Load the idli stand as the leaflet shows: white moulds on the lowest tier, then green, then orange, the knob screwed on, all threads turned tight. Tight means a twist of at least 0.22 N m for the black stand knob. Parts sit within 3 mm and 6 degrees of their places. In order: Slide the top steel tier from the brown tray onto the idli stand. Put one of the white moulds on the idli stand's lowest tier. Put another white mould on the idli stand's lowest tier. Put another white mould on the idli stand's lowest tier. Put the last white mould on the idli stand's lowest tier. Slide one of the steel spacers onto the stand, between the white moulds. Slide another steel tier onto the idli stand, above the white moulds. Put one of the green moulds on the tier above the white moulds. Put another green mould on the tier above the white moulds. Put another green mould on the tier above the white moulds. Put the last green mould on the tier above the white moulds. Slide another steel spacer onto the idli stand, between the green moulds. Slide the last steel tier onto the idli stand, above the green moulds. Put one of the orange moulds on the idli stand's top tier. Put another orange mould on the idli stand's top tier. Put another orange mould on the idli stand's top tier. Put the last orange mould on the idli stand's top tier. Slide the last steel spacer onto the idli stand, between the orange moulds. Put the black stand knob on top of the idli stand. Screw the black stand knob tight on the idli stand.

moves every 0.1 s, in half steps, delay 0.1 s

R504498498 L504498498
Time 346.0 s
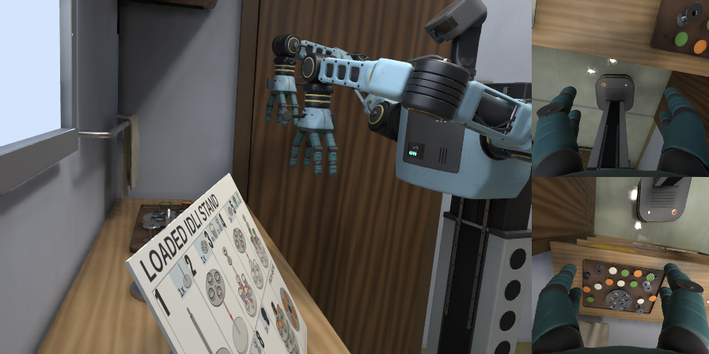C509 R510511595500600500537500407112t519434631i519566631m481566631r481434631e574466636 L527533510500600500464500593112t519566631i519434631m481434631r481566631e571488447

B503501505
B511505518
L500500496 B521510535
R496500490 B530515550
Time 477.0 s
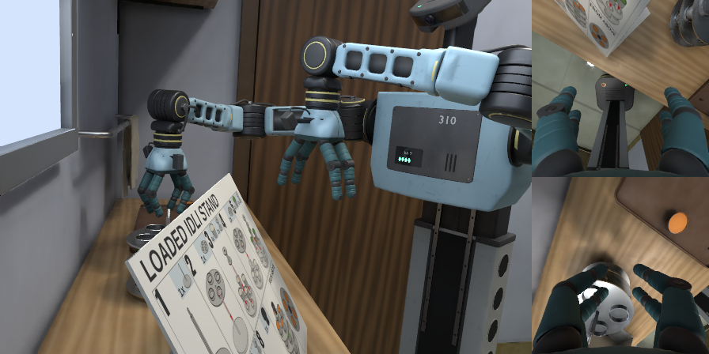C509 R447560494499600500572501570033t518475632i519525631m481525631r481475631e490512558 L522533448500600500433500574112t519566631i519434631m481434631r481566631e585488405

R526564611
R530568608
R532564602
R530556595
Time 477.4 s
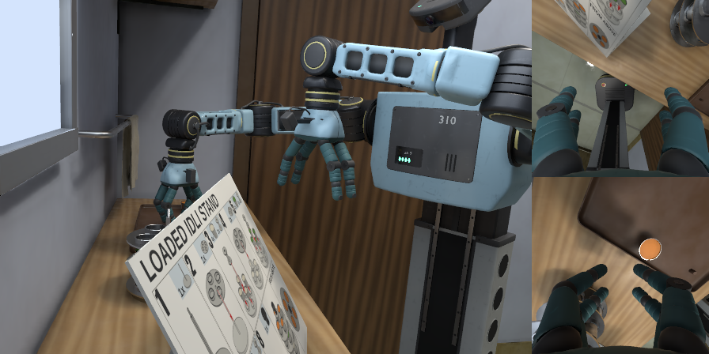C509 R452572513499600500571500570033t518475632i519525631m481525631r481475631e498511575 L522533448500600500433500574112t519566631i519434631m481434631r481566631e585488405

R524542576500502500500
R517530553
R511514529
R506506513
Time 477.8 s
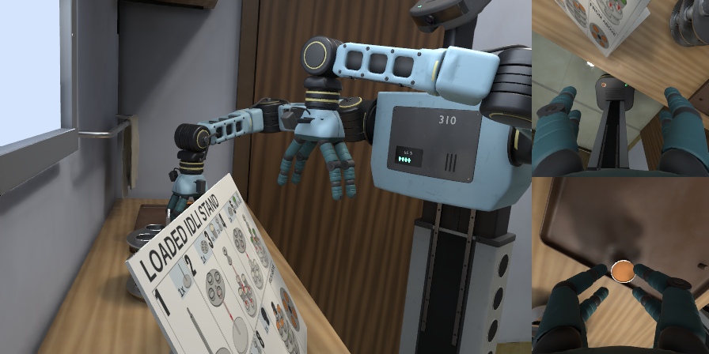C509 R455578524499600500572501569033t518475632i519525631m481525631r481475631e503508582 L522533448500600500433500574112t519566631i519434631m481434631r481566631e585488405

hold
hold
hold
R503514497
R505530498t500506499i500495500m500496500r500505500
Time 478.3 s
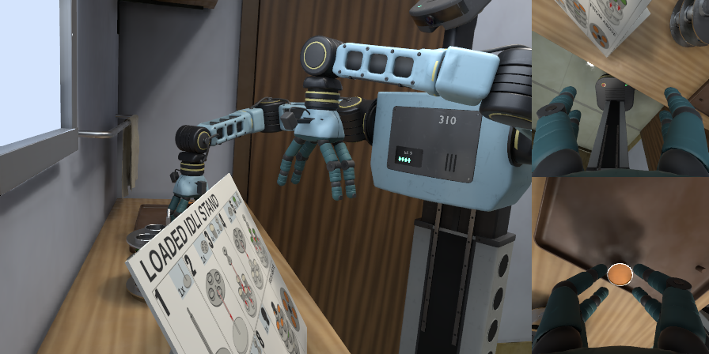C509 R455579524500600500572500569033t518475632i519525631m481525631r481475631e503508582 L522533448500600500433500574112t519566631i519434631m481434631r481566631e585488405

R505540498
R504538499t500506500m500496500r500505500
R503524499t500504500i500495500m500496500r500505500
Rt500499500i500499500m500500501r500503500
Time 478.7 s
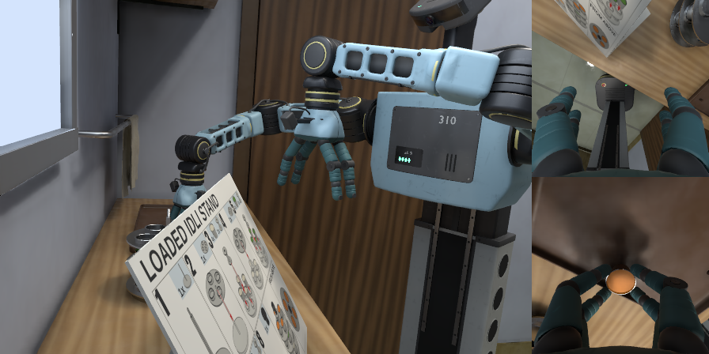C509 R455586524500600500572500569022t518482631i519520631m481521631r481480631e502509581 L522533448500600500433500574112t519566631i519434631m481434631r481566631e585488405

Rt500503498i500494498m500495498r500506498
Rt500507497i500489496m500488496r500511496
Rt500510496i500485494m500484494r500515494
Rm500486496
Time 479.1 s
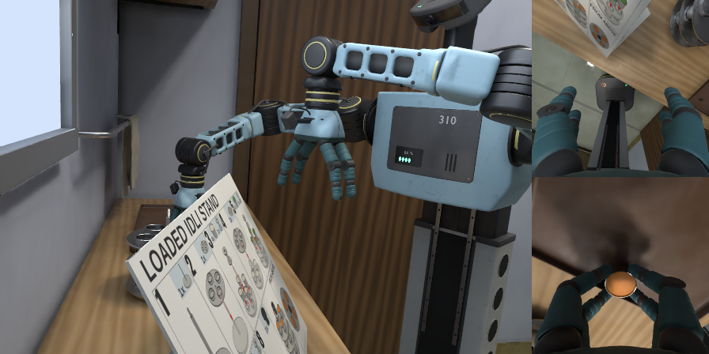C509 R455586524500600500572500569018t518483630i519517630m481519630r481482630e502509581 L522533448500600500433500574112t519566631i519434631m481434631r481566631e585488405

Rt500507498m500488496
R503494499
R503478499
R500456494
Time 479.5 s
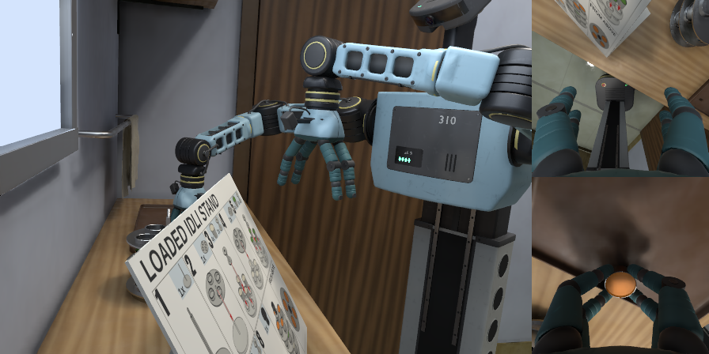C509 R455586524500600500572500569016t519484630i519517630m481518630r481483630e502509581 L522533448500600500433500574112t519566631i519434631m481434631r481566631e585488405

R495434473
R492418446
R492412421
R496412405
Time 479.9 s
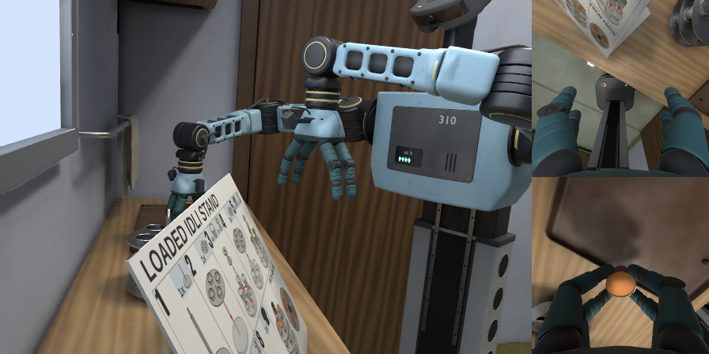C509 R454575518499600500572501569016t519484630i519517630m481518630r481483630e501509580 L522533448500600500433500574112t519566631i519434631m481434631r481566631e585488405

R503416397e456510427
R508418395e457504419
R515420393500498500500e459496413
R517424392
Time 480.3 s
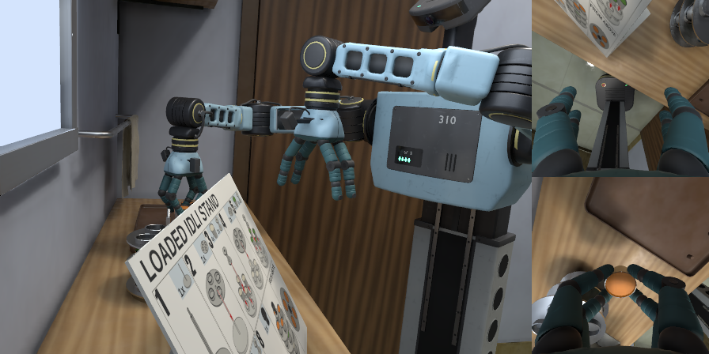C509 R454560501500600500572500569016t519484630i519517630m481518630r481483630e494511568 L522533448500600500433500574112t519566631i519434631m481434631r481566631e585488405

R518426390
R519430388
R517434385
R516440383
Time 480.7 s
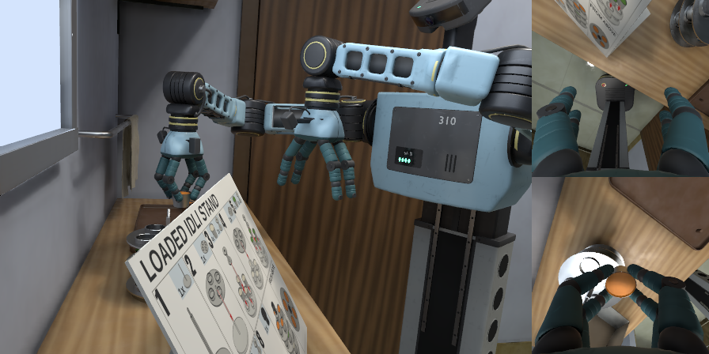C509 R457546478500600500572500570016t519484630i519517630m481518630r481483630e487509547 L522533448500600500433500574112t519566631i519434631m481434631r481566631e585488405

R507452384
R495468388
R475500408
R460532435
